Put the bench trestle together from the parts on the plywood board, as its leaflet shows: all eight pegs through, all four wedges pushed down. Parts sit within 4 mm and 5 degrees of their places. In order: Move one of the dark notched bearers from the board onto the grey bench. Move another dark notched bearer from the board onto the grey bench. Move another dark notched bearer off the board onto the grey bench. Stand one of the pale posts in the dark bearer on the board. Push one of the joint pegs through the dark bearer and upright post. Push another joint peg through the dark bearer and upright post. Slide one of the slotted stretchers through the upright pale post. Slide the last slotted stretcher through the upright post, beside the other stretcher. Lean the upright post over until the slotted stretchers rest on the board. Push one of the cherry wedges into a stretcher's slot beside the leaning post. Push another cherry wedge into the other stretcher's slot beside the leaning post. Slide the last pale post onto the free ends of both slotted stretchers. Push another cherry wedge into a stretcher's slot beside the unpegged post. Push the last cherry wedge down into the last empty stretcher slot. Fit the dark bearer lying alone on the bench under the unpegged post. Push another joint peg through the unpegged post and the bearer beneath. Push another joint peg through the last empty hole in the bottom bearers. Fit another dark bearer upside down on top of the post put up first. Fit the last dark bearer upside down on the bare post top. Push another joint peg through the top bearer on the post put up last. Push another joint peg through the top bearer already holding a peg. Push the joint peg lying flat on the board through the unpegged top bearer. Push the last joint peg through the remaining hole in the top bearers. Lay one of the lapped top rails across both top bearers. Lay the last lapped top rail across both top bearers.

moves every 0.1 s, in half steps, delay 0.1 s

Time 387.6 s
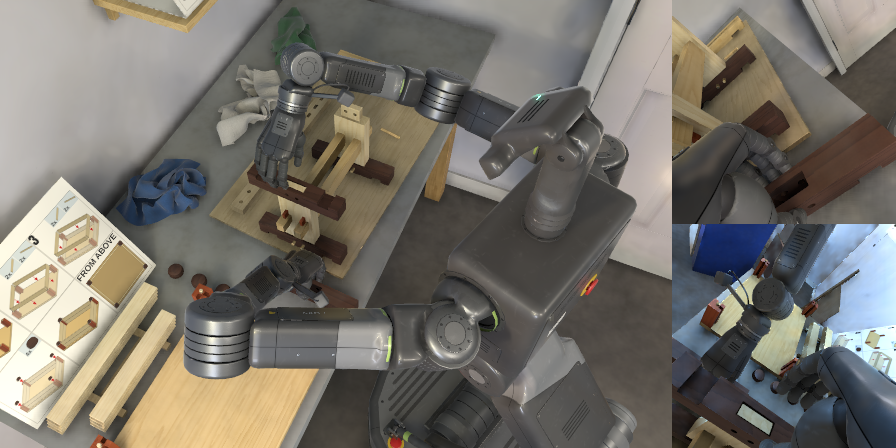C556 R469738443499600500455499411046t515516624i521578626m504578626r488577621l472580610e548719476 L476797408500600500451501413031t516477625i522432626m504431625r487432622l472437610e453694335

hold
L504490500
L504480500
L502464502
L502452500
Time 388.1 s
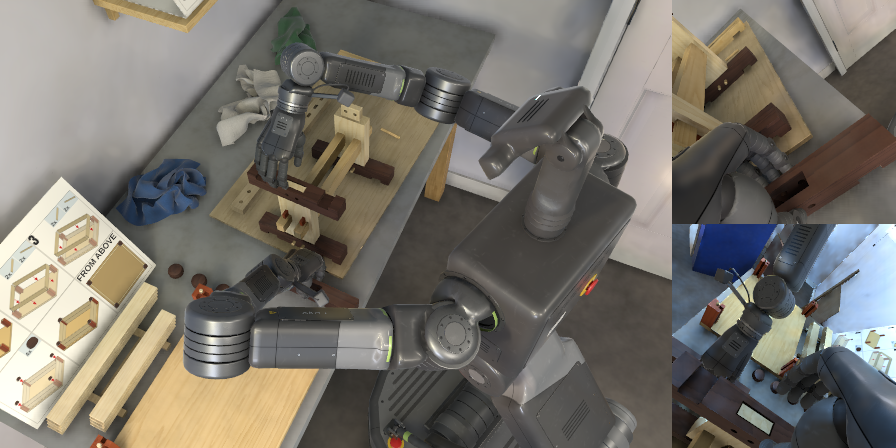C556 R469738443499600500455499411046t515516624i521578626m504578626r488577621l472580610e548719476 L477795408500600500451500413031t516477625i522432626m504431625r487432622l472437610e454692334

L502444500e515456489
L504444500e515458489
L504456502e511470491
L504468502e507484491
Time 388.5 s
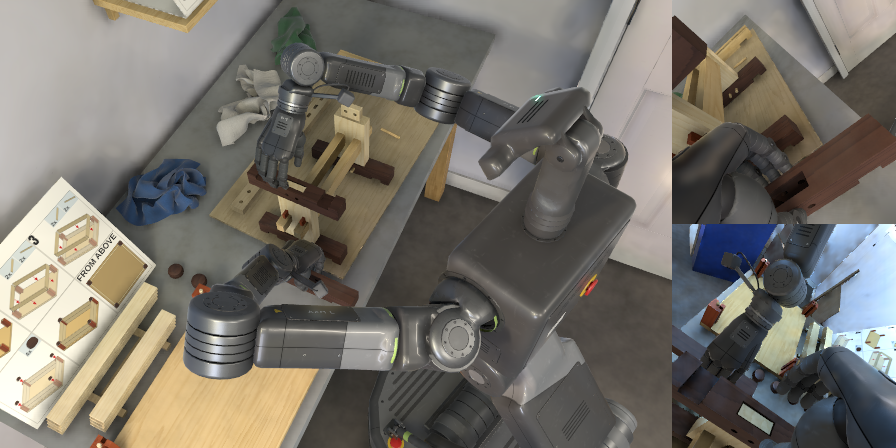C556 R469737443498600500455499411046t515516624i521578626m504578626r488577621l472580610e548719476 L477785409500600501451501413031t516477625i522432626m504431625r487432622l472437610e457684332

L502484500e504494494
Le500502494
hold
hold
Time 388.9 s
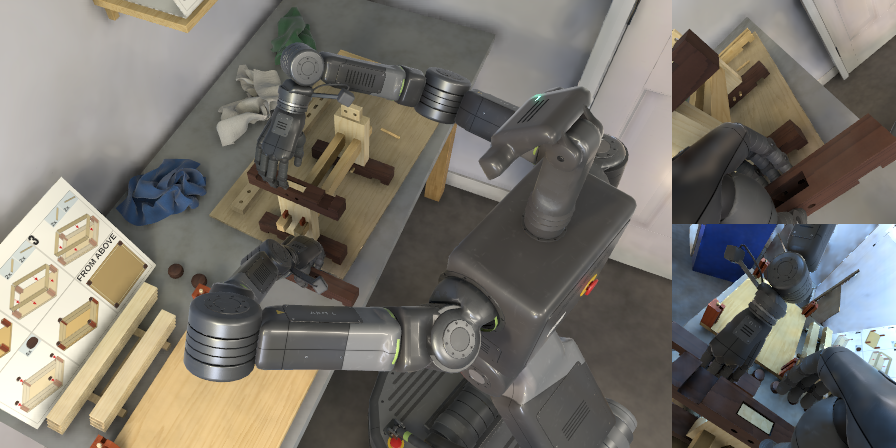C556 R469737443498600500455499411046t515516624i521578626m504578626r488577621l472580610e548719476 L477783409500600500451500413031t516477625i522432626m504431625r487432622l472437610e457684331

hold
L502496500
L500494498
L493490492500498500500
L485484485500496500500
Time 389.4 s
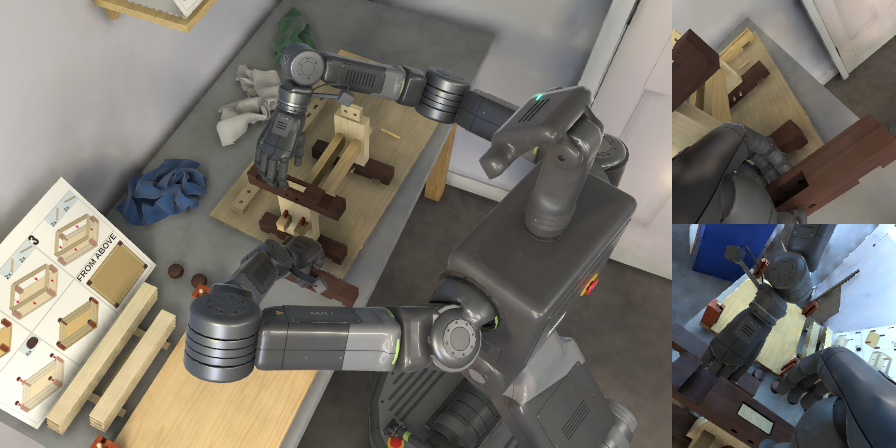C556 R469738443499600500455499411046t515516624i521578626m504578626r488577621l472580610e548719476 L476783408500600500451500413031t516477625i522432626m504431625r487432622l472437610e457684330

L478478477500494502500
L472474472500492502500t500476493r501504499e510506447
L467470464498492500500
L465468458498490500500
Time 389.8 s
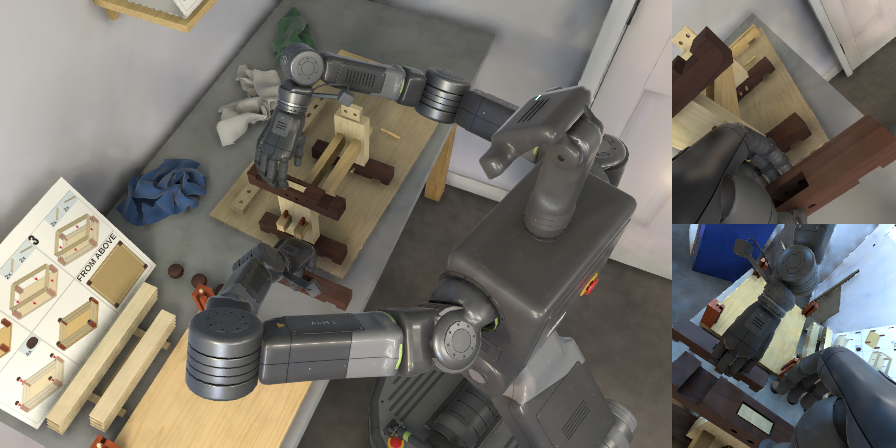C556 R469738443499600499455499411046t515516624i521578626m504578626r488577621l472580610e548719476 L471779404500600501455500411031t516477625i522432626m504431625r488432622l472437610e459684320

L465466452500488500500e523516424
L471466452500488500500e526524418
L473468450500488500500e528532418
L479472451498488500500e529536424
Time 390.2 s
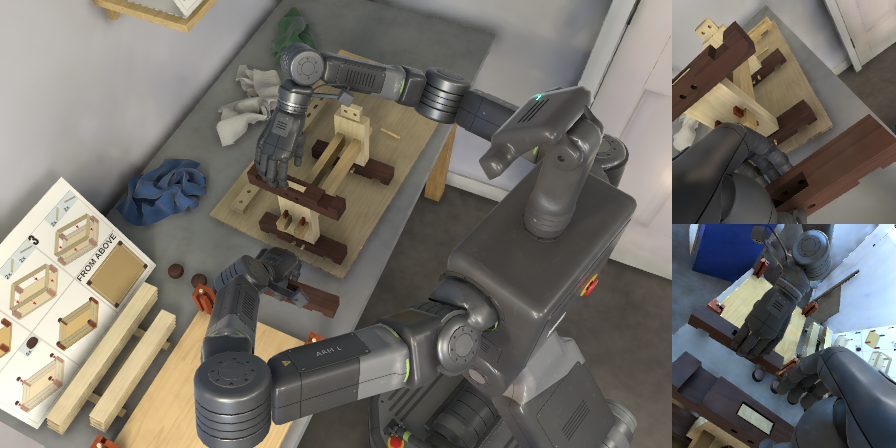C556 R469738443499600499455499411046t515516624i521578626m504578626r488577621l472580610e548719476 L464773394500600501462501407031t515477625i522432626m504431625r488432622l472437610e464688304

L485478453498490500500e529546430
L491484459498492500500e528558434
L498488464500492500500e526572444
L502490474e523578454
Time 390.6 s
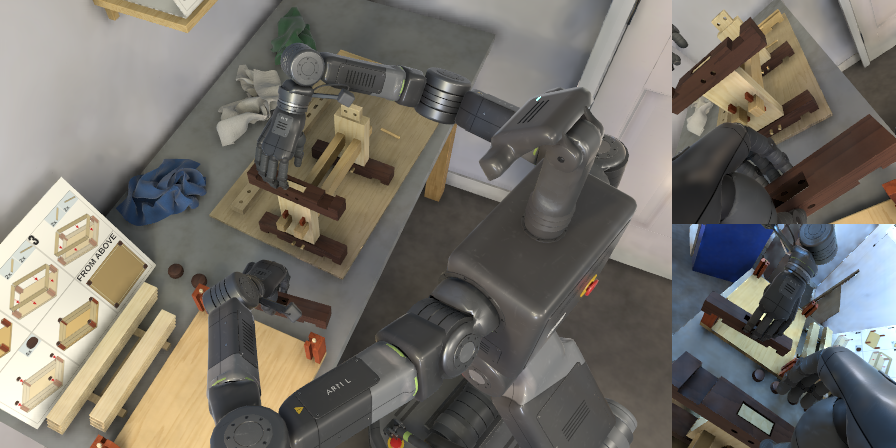C556 R469738443499600499455499411046t515516624i521578626m504578626r488577621l472580610e548719476 L461769385500600501469501405031t515477625i522432626m504431625r488432622l472437610e470699291

L509494483498496500500e518592463
L512496493e515598479
L516498501e509570487
L516500505500502500500e504548498
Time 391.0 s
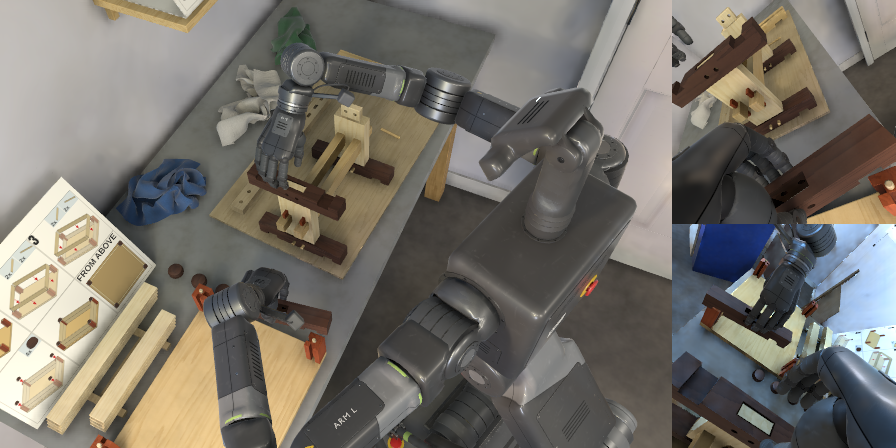C556 R469738443498600500455499411046t515516624i521578626m504578626r488577621l472580610e548719476 L462769382500600500471500404031t515477625i522432626m504431625r488432622l472437610e473717286

L517500511e500552506
L517498519500504500500e497578516
L522496531500508500500e490592535
L525494538500510502500e487596549
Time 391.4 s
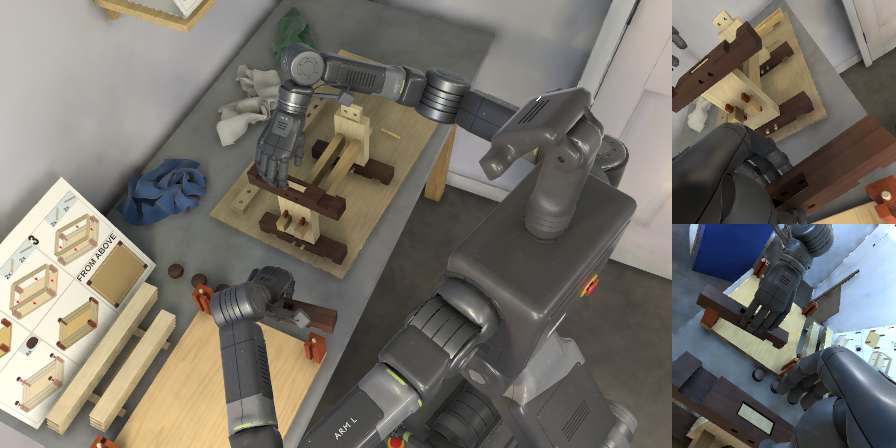C556 R469738443498600500455499411046t515516624i521578626m504578626r488577621l472580610e548719476 L465769385500600501470501405031t515477625i522432626m504431625r488432622l472437610e472730289

L529492546500512502500e484592563
L529486550500512500500e483580571
L528480552500512500500e481566577
L525478550500512500500e481554579
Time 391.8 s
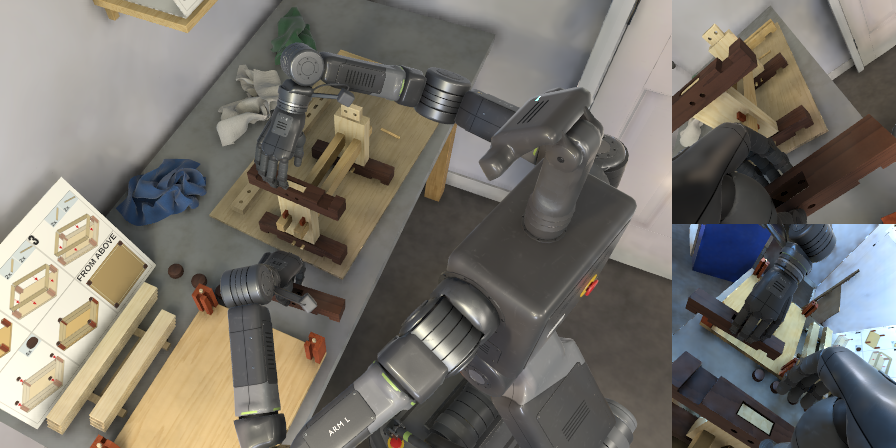C556 R469738443499600500455499411046t515516624i521578626m504578626r488577621l472580610e548719476 L470768394500600501462501408031t515477625i522432626m504431625r488432622l472437610e469746303

L525476548500512500500e483544577
L525476544500510500500e485532573
L523474539500508500500e488524565
L520476533500508500500e492518557
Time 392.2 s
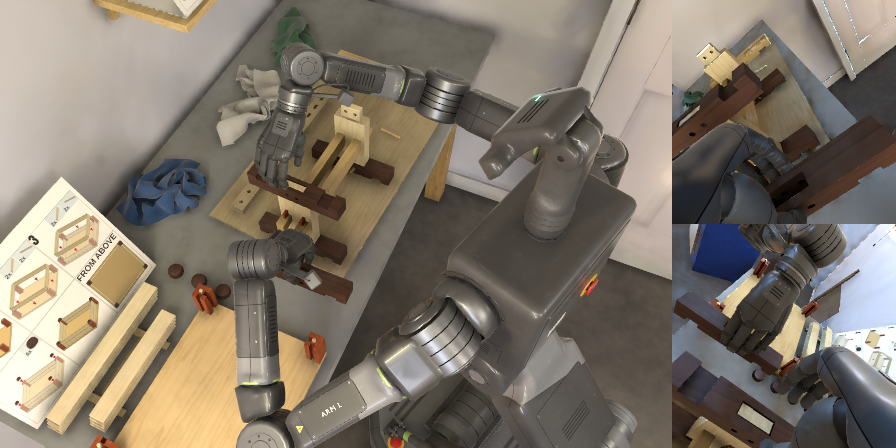C556 R469738443499600500455499411046t515516624i521578626m504578626r488577621l472580610e548719476 L474764403500600500455500411031t515477625i522432626m504431625r488432622l472437610e465753318

L516480527e493512545
L513484519500504500500e494508532
L509490511
L504492506502502500500
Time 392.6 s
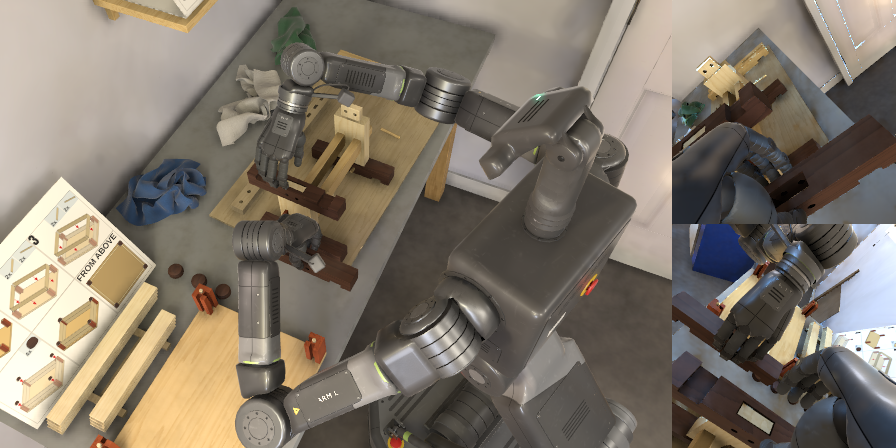C556 R469738443499600500455499411046t515516624i521578626m504578626r488577621l472580610e548719476 L476761408500600500452500412031t515477625i522432626m504431625r488432622l472437610e464755324

hold
hold
L504496500
hold
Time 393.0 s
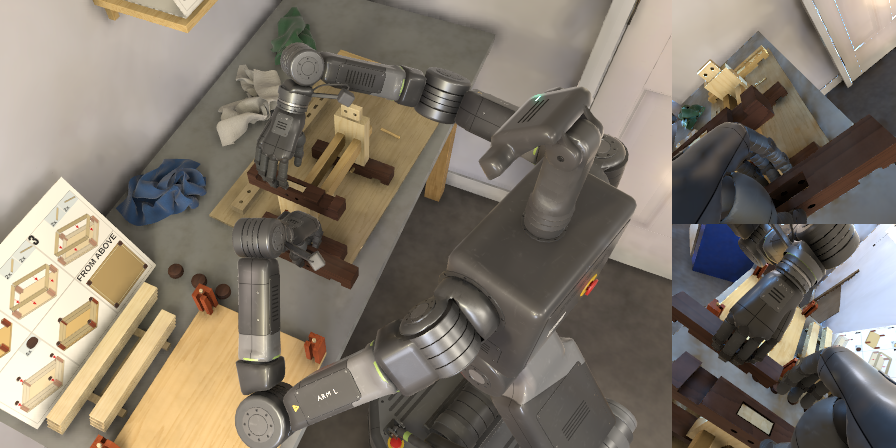C556 R469738443499600500455499411046t515516624i521578626m504578626r488577621l472580610e548719476 L477761408501600501451501413031t515477625i522432626m504431625r488432622l472437610e464755325

R506496502498498500500 L504494502
R510492505494496504500 L504484502506500500500
R519486509487494509500 L506470504516500497500
R531478516477492514500 L510452505528502494500
R544470521467488516500 L513436507540502493500i499515496m501505499r500505498
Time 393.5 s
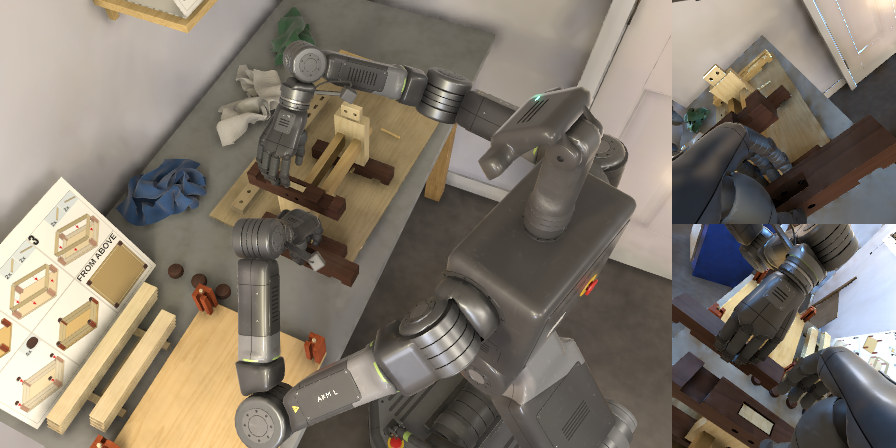C556 R471736444495600494457492410046t515516624i521578626m504578626r488577621l472580610e551722479 L477757409502600508451508413031t515477625i522432626m504431625r488432622l472437610e465756324

R552462527459484521500 L515420509549502491500
R556458528454482525500 L515412511555502488500
R558458528452482527500 L517408511557502488500e528540502
R560460530452480525500 L517408511557502488500
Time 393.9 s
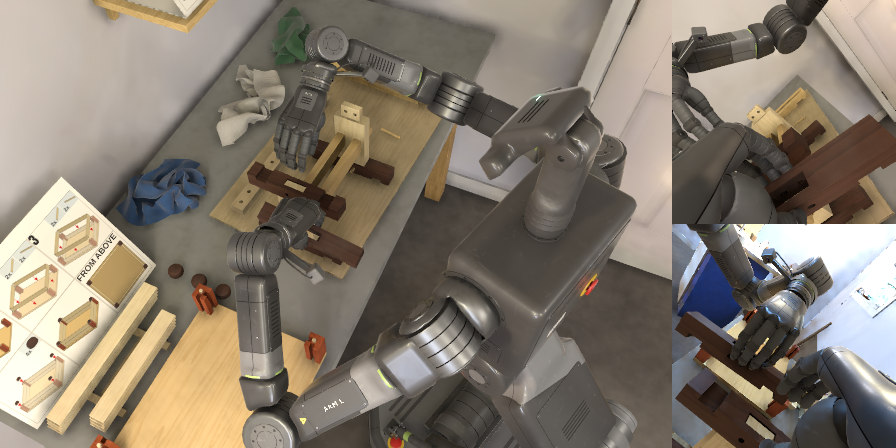C556 R480729448483592465471462412046t515516624i521578626m504578626r488577621l472580610e560733484 L480742412509591540452539422031t515477625i521432626m505431626r487432621l472437610e469760321

R558460530452480525500 L517410513557502488500
R558460530452480525500 L515412515557502488500
R556462526452480525500 L517418517557502488500
R556462526452480525500e516540493 L519426517559502488500
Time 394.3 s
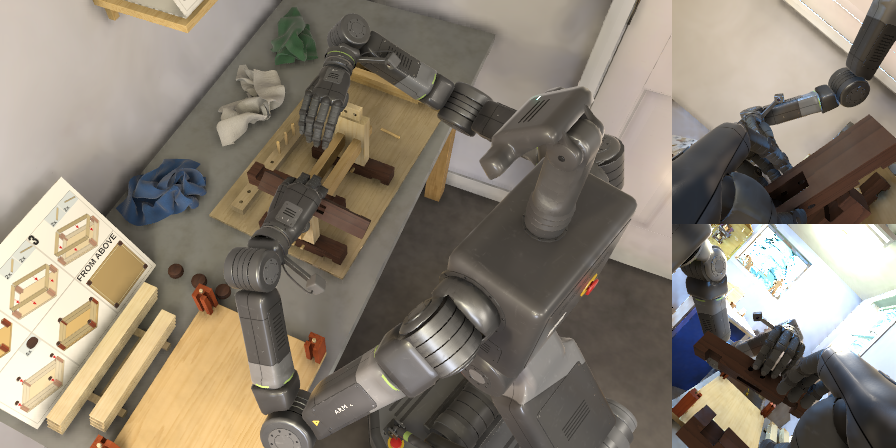C556 R491720452474572435491432428046t515516624i521578626m504578626r488577621l472580610e565743485 L483723416515568572455569444031t515477625i521432626m505431626r487432621l472437610e475770327

R556462526452480525500 L521442521559502488500
R554462526454480525500 L524460526557502488500
R550466521457482523500 L528480532557502488500
R541472517463484519500 L531496536557502488500
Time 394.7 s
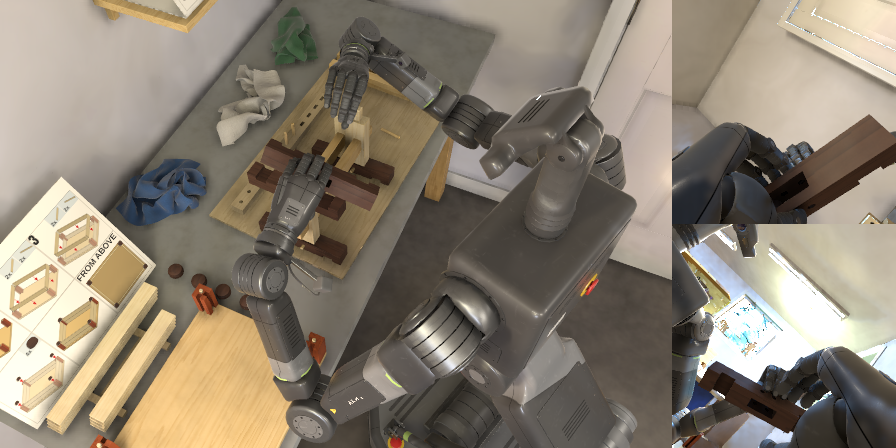C556 R501712457474543413513413453046t515516624i521578626m504578626r488577621l472580610e567750482 L486712422521534592461589476031t515477625i521432626m505432626r487432621l472437610e489783340

R529480510475488514500 L533504538559502488500e621556564
R519488507485492509500 L535506542557502488500e606538551
R510492501492496505500 L537508548551502488500e587524544
L542506553541502491500e567512544
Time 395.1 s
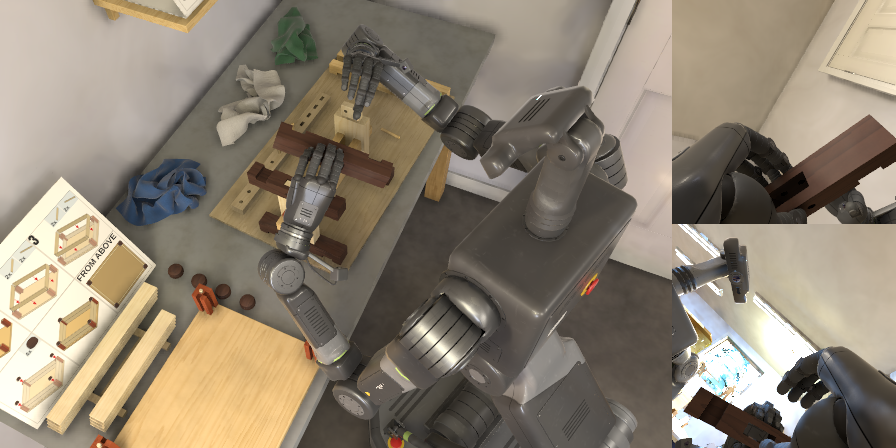C556 R506708459477526406523408469046t515516624i521578626m504578626r488577621l472580610e566753479 L493711430523494597469594513031t515477625i521432626m505432626r487432621l472437610e511792351

L544504559530502494500e540504535
L544500555518500499500e516498523
L535500544508500499500e495498508
L526498528e486498499
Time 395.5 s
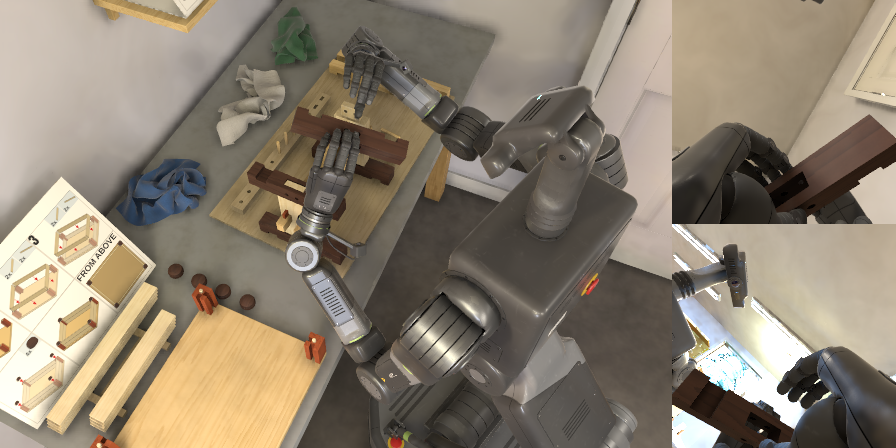C556 R506708459478525406523408470046t515516624i521578626m504578626r488577621l472580610e566753479 L501711441523475594472591531031t515477625i521432626m505432626r487432621l472437610e516792357

L513500513e488498497
Le494498498
hold
hold
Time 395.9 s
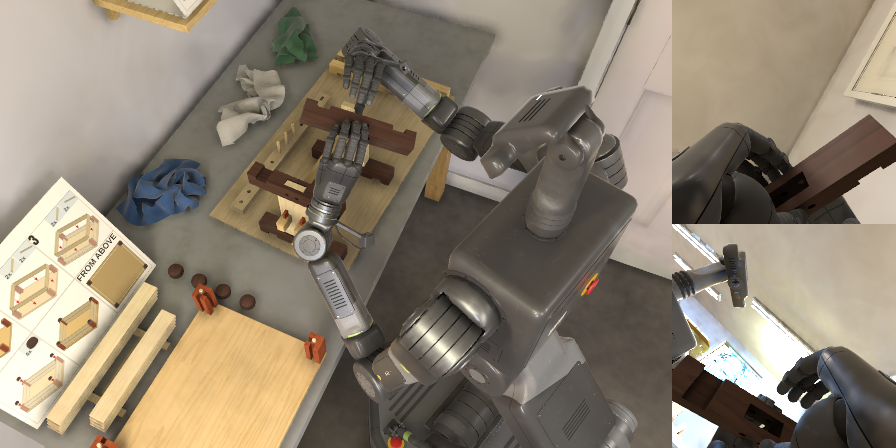C556 R506708459478525406523408470046t515516624i521578626m504578626r488577621l472580610e566753479 L503712444524475594473591531031t515477625i521432626m505432626r487432621l472437610e514792356

hold
L502496498
R500498496 L500496496
hold
R500498496
hold
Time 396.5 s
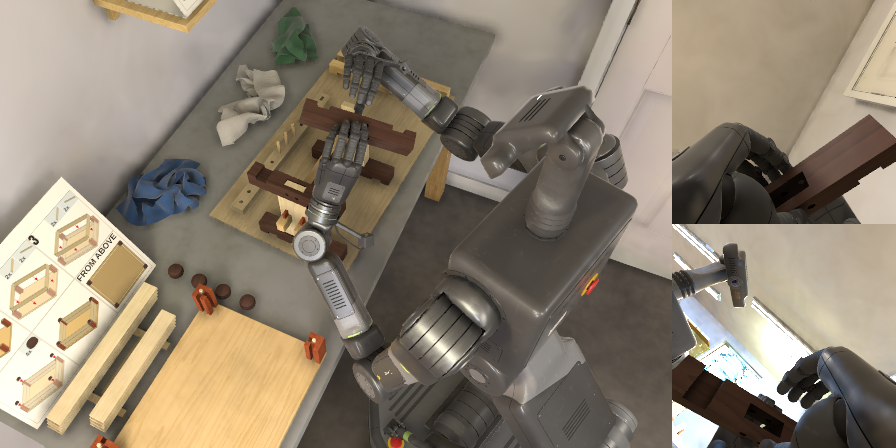C556 R506708459478525406523408470046t515516624i521578626m504578626r488577621l472580610e566753479 L503712444524475594473591531031t515477625i521432626m505432626r487432621l472437610e514792356

hold
R502498494
R501500492
R501502486
R503504482500500502500
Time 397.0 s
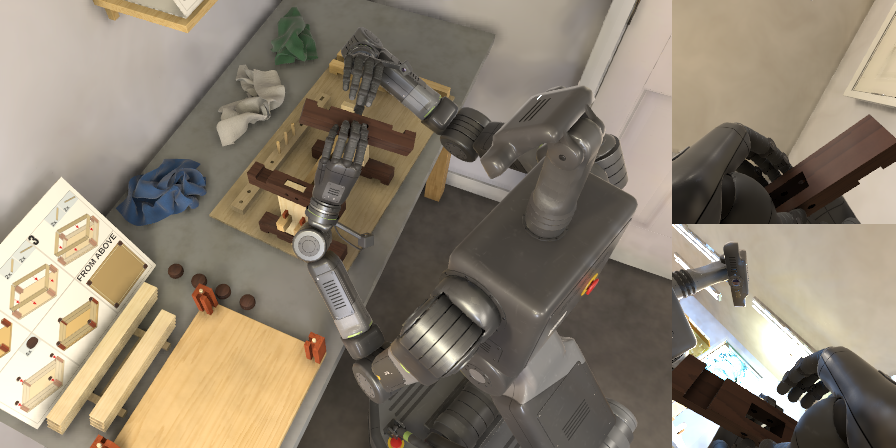C556 R506708458478525406523408470046t515516624i521578626m504578626r488577621l472580610e566754479 L503712444524475594473591531031t515477625i521432626m505432626r487432621l472437610e514792356

R502506476
R502506474498498504500
R502508474
R502506476
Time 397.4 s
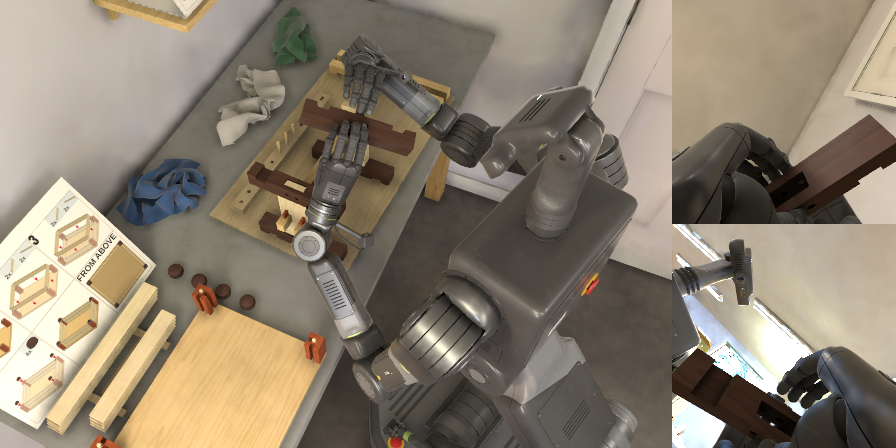C556 R506710453478524405526408471046t515516624i521578626m504578626r488577621l472580610e566757476 L503712444524475594473591531031t515477625i521432626m505432626r487432621l472437610e514792356

R503504484
R501502488
R502500494500500502500
hold
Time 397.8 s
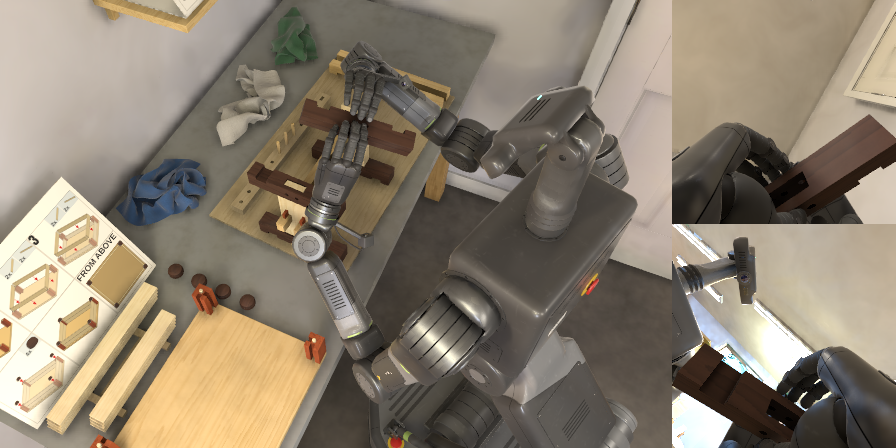C556 R506711451478524405526408471046t515516624i521578626m504578626r488577621l472580610e566758475 L503712444524475594473591531031t515477625i521432626m505432626r487432621l472437610e514792356

hold
Rt500504500i500496500m500497500r500497500l501498500
Rt500506500i500494500m500494500r500495500l501496500
Rt500506500i500494500
Rt500505500i500494500m500494500r500495500l500497500
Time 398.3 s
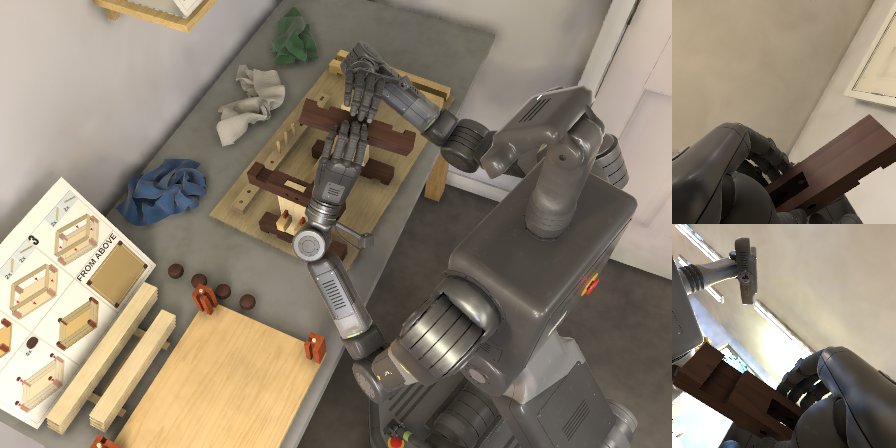C556 R506711451478524405526408471038t515520624i521573626m504573626r488574621l473577610e566758475 L503712444524475594473591531031t515477625i521432626m505432626r487432621l472437610e514792356

Rt500504500i500494500m500494500r500495500l500497500
Rt500501500i500498500m500499500r500495500l500496500
Rt501510498i500494499m500498499r500499500l500492500
Rt502521495i500490497m500496498r500498499
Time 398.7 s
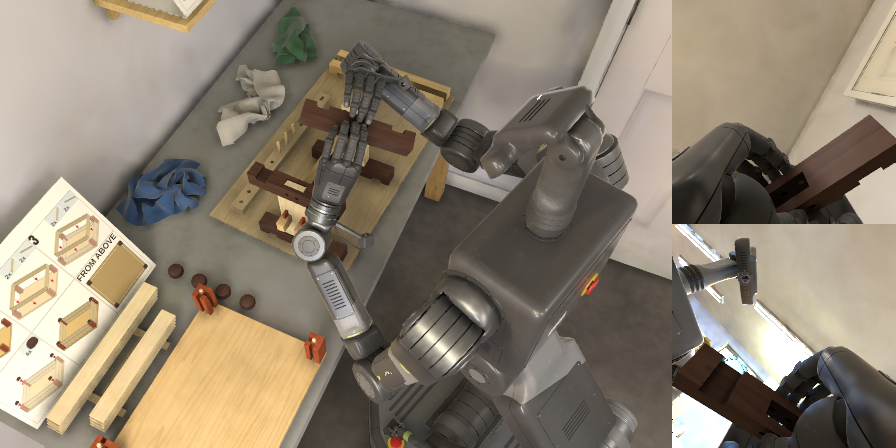C556 R506711451478524405526408471033t515522625i521570626m504570626r488570622l473573610e566758475 L503712444524475594473591531031t515478625i521432626m505432626r487432621l472437610e514792356

Rt502527492i500486496m500494498r500497499
Rt502525492m500494498
Rt502526492i500484496m500492498l500497500
hold
hold
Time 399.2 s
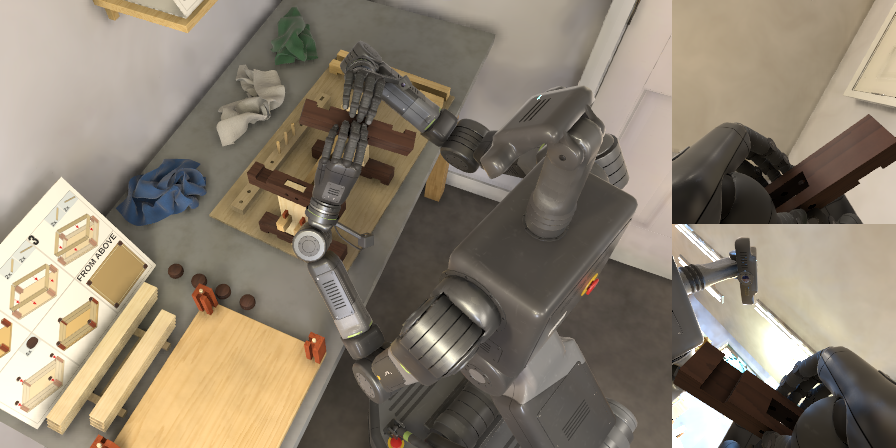C556 R506711451478524405526408471030t515524624i521570626m504570626r488570622l473566610e566758475 L503712444524475594473591531031t515478625i521432626m505432626r487432621l472437610e514792356

hold
Lt500487497i500507498m500502499r500502499
Lt500501500i500501500m500501500r500501500
Li500499500m500499500r500499500l500499500
Lt500501500i500498500m500498500r500498500l500498500
Lt500501500i500497500m500497500r500497500l500497500
Lt500502500i500497500m500497500r500496500l500496500
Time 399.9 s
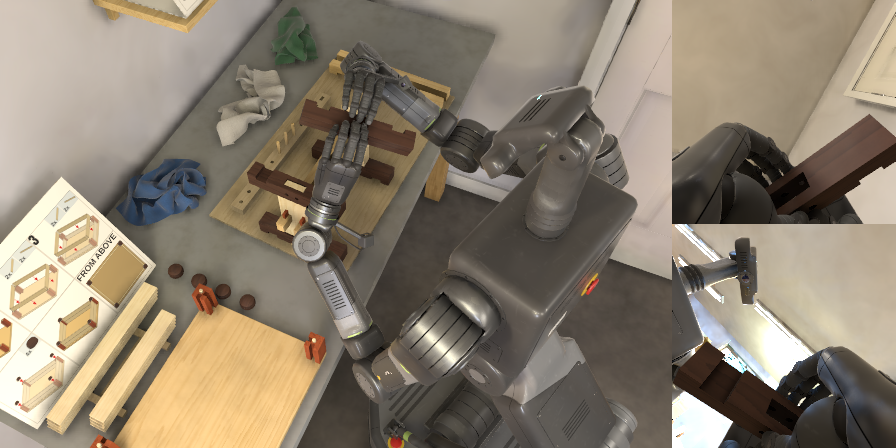C556 R506711451478524405526408471030t516524624i522569626m504570626r488570621l473564610e566758475 L503712444524475594473591531036t516481625i522430626m505430626r487430621l472435610e514792356

Lt499503500i500494500m500495500r500495500l500491500
Lt499502500i500496500l500490500
Lt499499500m500498500l500492500
hold
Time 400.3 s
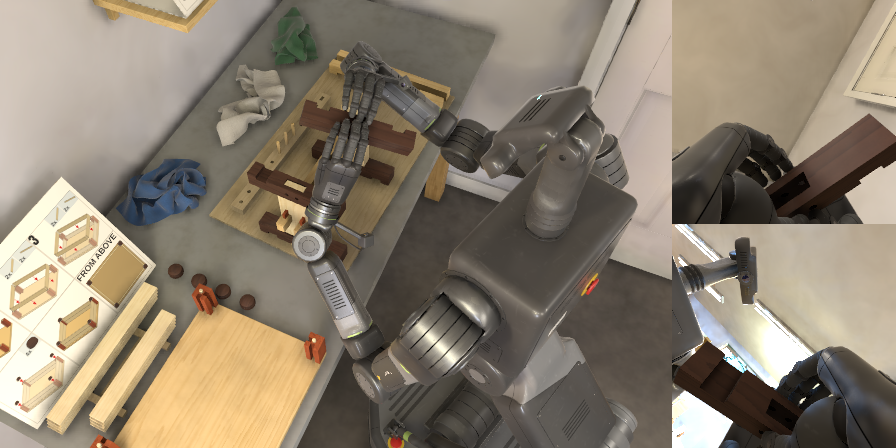C556 R506711451478524405526408471030t516524624i522569626m504569626r488569621l473564610e566758475 L503712444524475594473591531043t515483625i522425626m505425626r487426621l472424610e514792356

hold
Lt500499500
L502500496
Le491500491
L499500488e485500479
L497502480e484500471
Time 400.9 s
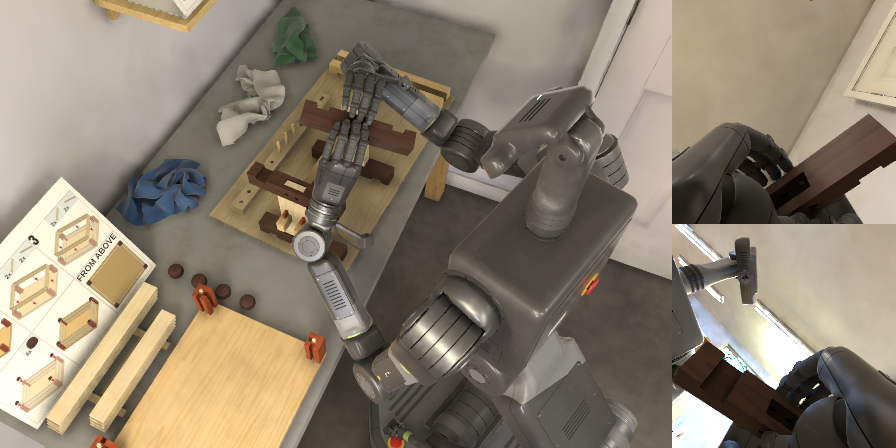C556 R506711451478524405526408471030t516524624i522569626m504569626r488569621l473564610e566758475 L503712443524475594473591531041t515481625i522425626m505425626r487425621l473423610e513792354

R502498502504500498500 L492508464e491502462
R501502510510504493500 L489514453498498502500
R502506524517508489500 L480522445490498503500
R501510540529512484500t500526491i499484495m501492497e523460547 L472528444478500505500e479496423
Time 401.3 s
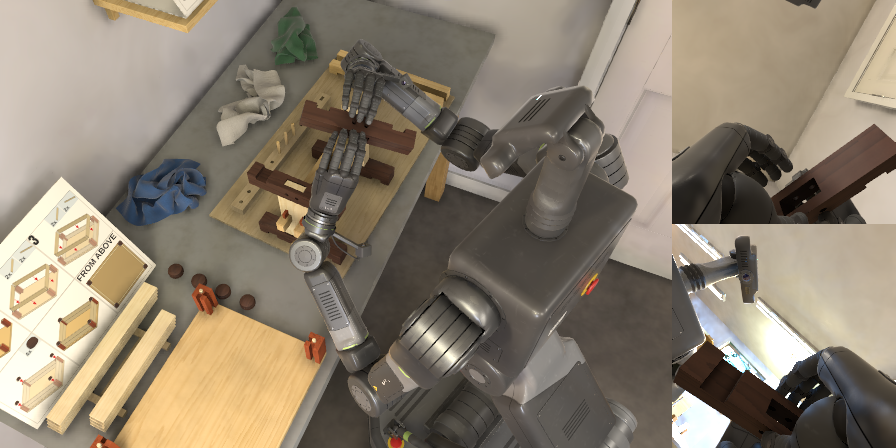C556 R506711452477528407523409467030t516524624i522569626m504569626r488569621l473564610e568756478 L500714436523476594472591530041t515481625i522425626m505425626r487425621l473423610e512792345

R500512554539516479500 L462538444466500508500
R498516560546520475500 L458546449455500511500
R496520564548520473500 L453554453447498512500i499501500
R496520564550520471500 L451554455443498512500
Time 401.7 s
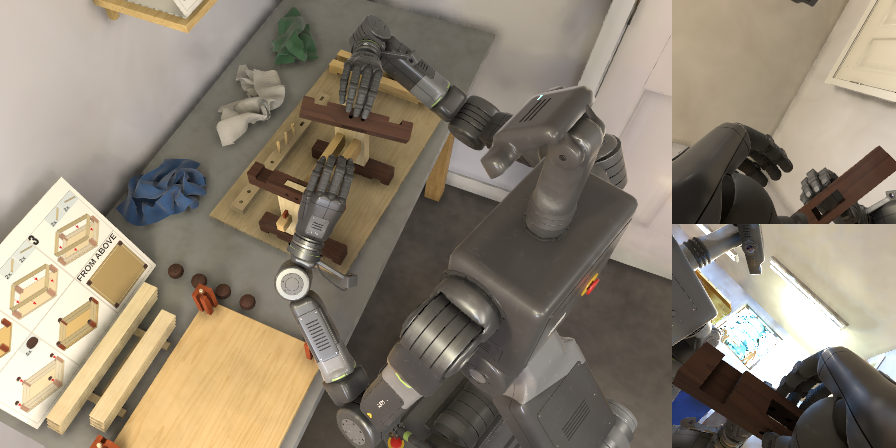C556 R505716463474555421505419442030t515524624i521569625m505569625r488569621l473564610e572745488 L493723426523502597467594507041t515481625i522425626m505425626r487425621l473423610e500786325

R496520564550522471500 L449556455441498512500e420416385
R498520566552522472500 L449556457441498512500e425404395
R498520566552522472500 L449556459441498512500
R496520564550520473500e512424523 L451556459441498514500
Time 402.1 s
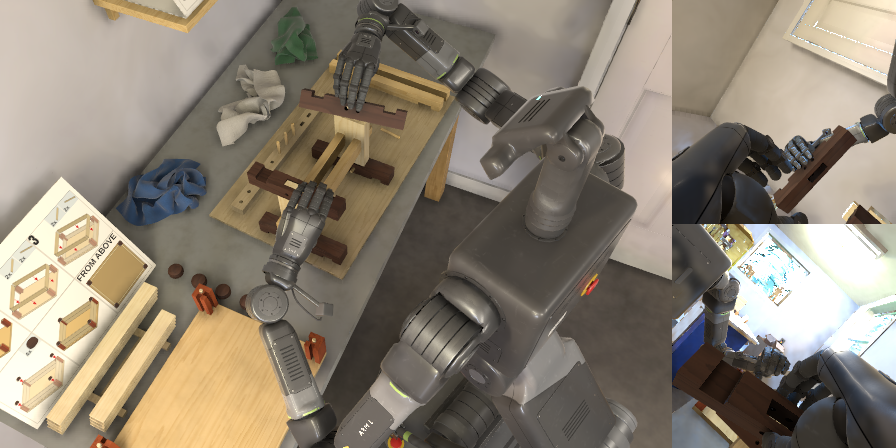C556 R504722477478583448482444419030t515524624i521569625m505569625r488570621l473564610e575732494 L482736417520541589460586469041t515481625i521426626m505425626r487425621l473423610e486769304

R494522563550522473500e511426519 L451556461441498514500
R496524564550522473500e505432514 L451558461441498514500
R496526558544520475500 L454554465445498512500
R497530548537516479500 L458550469451498511500
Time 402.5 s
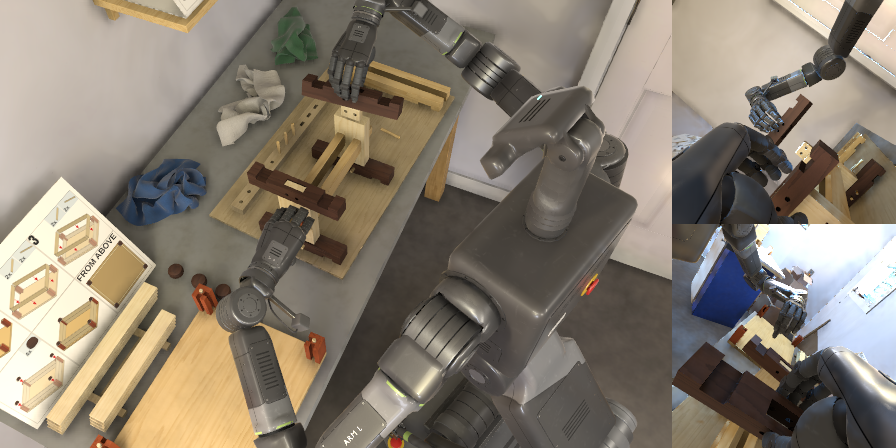C556 R503728491491598481461479410030t515524624i521569625m505569625r488570621l473564610e576719497 L472749409514574566454564438041t515481625i521426626m505425626r487425621l473423610e476749295

R498532532527510486500 L468538474459498509500
R501534520517506491500 L479526481470498508500
R503530508 L489514489482500505500
R504522502504502500500
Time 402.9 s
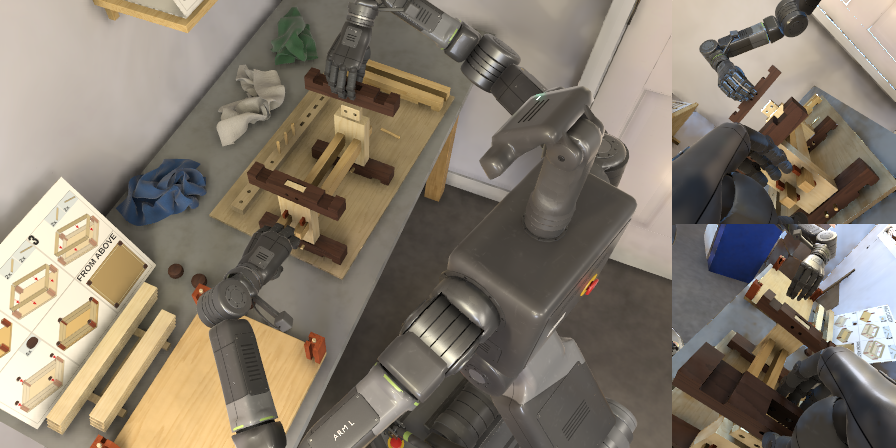C556 R503735498500600498454498411030t515524624i521569625m505569625r488570621l473564610e575718497 L465758403509589545452544424041t515481625i521426626m505425626r487425621l473423610e472741294

R502512500
hold
L502498500
R504498500
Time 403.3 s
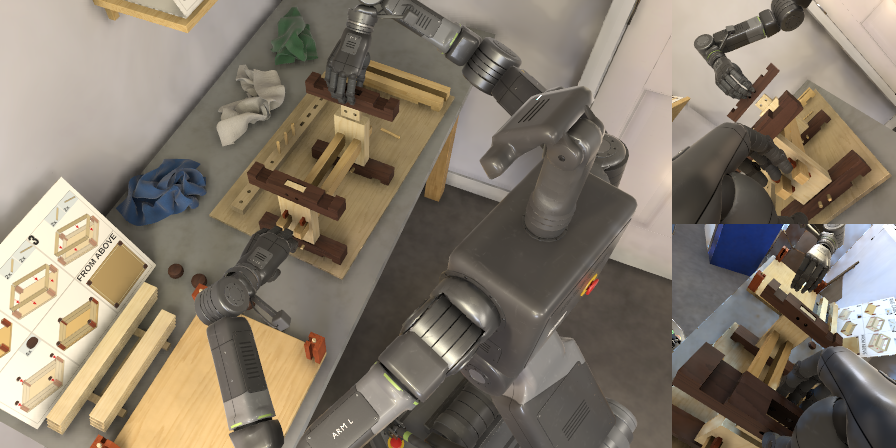C556 R503737498500600499454499411030t515524624i521569625m505569625r488570621l473564610e576720497 L465758403509590544451542424041t515481625i521426626m505425626r487425621l473423610e472741295

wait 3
R504496500 L504496500
R504496502 L506496502
hold
Rt502526492i499485496m500493498r501496499
R504496500 L502498500
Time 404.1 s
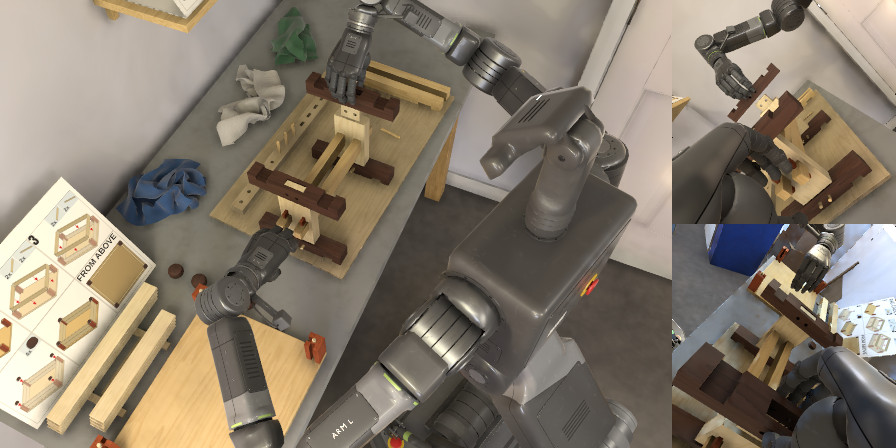C556 R503737499499600499454499411030t515524624i521569625m505569625r488570621l473564610e576720497 L465758403509590544451542424041t515481625i521426626m505425626r487425621l473423610e472741295

hold
hold
R502500498
R502504498
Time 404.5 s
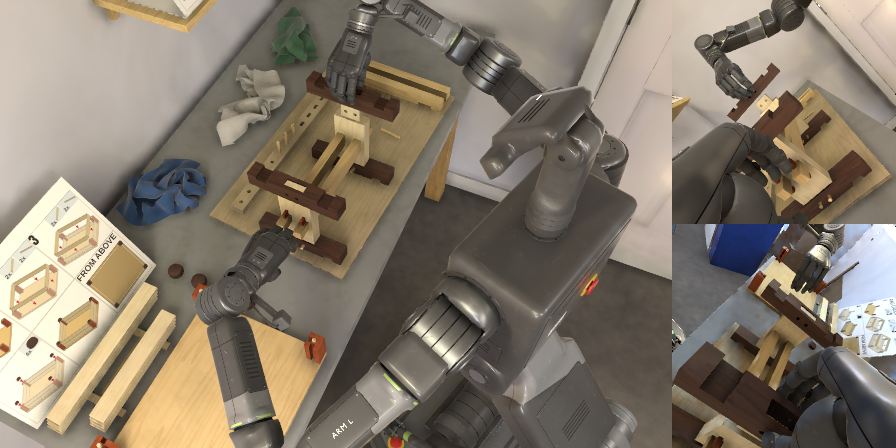C556 R503737498499600499454499411030t516524624i521569626m504569625r488569621l473564610e576720497 L465758403509590544451542424041t515481625i521426626m505425626r487425621l473423610e472741295

R502508498502500500500
R502508498504500502500
R502508498
R504506498
